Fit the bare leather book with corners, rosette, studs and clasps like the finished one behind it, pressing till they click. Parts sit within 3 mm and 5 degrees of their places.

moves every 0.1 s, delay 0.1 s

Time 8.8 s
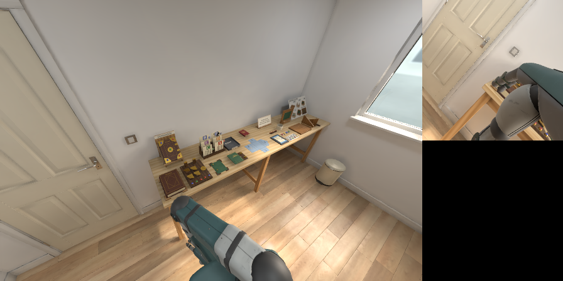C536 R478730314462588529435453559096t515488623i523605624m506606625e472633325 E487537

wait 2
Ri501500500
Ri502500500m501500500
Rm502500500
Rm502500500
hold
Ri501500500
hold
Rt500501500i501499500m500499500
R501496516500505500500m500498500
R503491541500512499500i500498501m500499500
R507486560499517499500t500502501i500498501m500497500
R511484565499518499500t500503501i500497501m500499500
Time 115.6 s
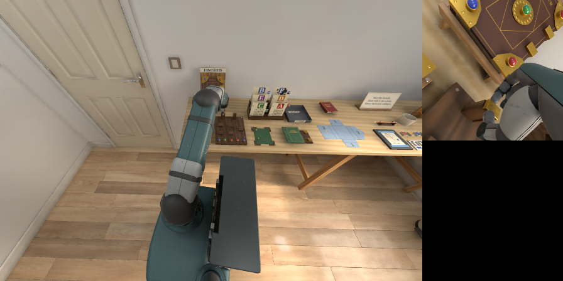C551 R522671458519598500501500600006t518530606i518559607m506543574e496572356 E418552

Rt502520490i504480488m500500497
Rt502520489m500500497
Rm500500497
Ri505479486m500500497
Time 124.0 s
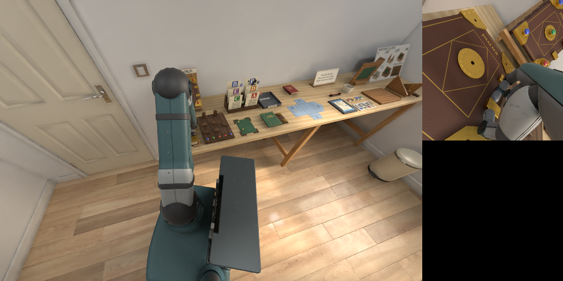C551 R471675415519598504472501596009t518530606i519563608m506545563e474547340 E418552

Rt500498500i499504500
R500500500m500500506
R501497500t500501500m500500505
R507482500500503501500m500499505
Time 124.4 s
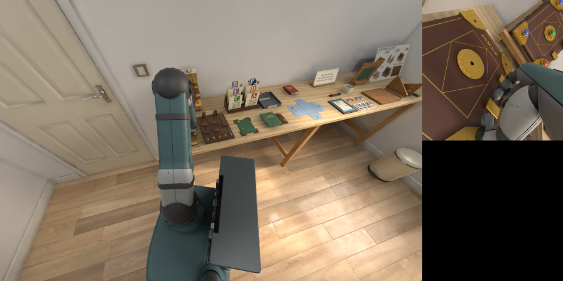C551 R471675415519598504472501596016t517525607i517568608m506544569e474547340 E418552

R516467499500506502500
R530472497500511504500
R541488496500516505500t500499500m500500501
R547499497500518506500
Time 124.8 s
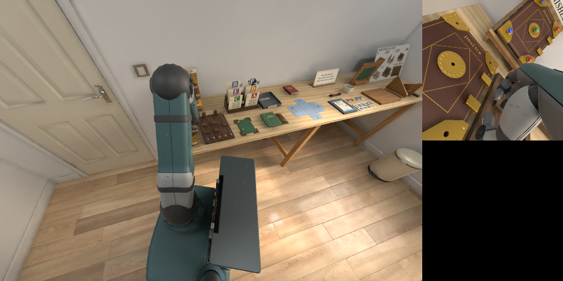C551 R477665415516599503480500598015t517526607i517569608m506543573e477542334 E418552

R548501497500518506500
R549500495500518506500
R549500495500519506500
R550502496501518505500
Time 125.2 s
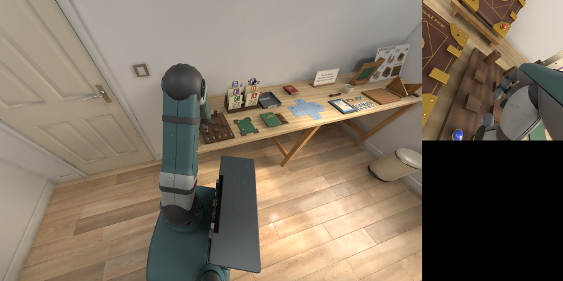C551 R495665413508600499506500600016t517525607i517569608m506543574e485541333 E418552

R547506496501517505500
R534515496501512503500
R519524498501506502500
R507529499
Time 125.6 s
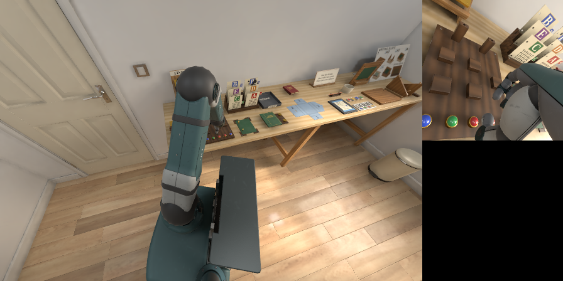C551 R512668412500600500529500596016t517525607i517569608m506544574e492544334 E418552

R503528499500501500500
R501517499
R501507499
hold
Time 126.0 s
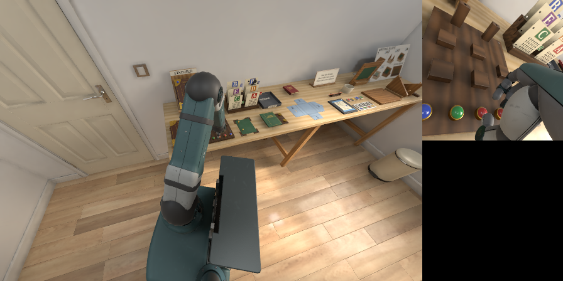C551 R514678411500600500531501595016t517525607i517569608m506544574e495550340 E418552

hold
R500507499
R500515499
R500517499500499499500
